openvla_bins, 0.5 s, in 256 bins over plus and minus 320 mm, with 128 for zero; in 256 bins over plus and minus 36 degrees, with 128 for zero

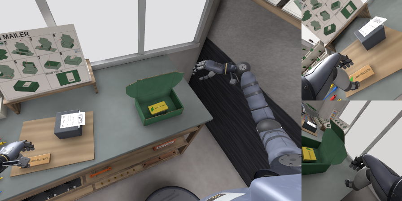R 274 -146 913, -52 33 79, -76 -60 -25, 41, tips 15 19 125, 21 74 126, 4 75 126, -13 76 122, -27 77 109. L -526 242 680, -7 59 81, 24 79 -56, 57, tips 15 -11 125, 21 -83 125, 4 -83 126, -13 -83 122, -27 -85 109. Base. Camera 810, 7 -59 -81

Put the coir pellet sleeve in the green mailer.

128 128 128 128 128 128 109 128 128 128 128 128 128 128 128 128 128 128 128 128 128 128 127 139 144 128 129 129 151 128 128 128 128 128 128 128 128 128 128 128 128 128 128 128 128 128 128
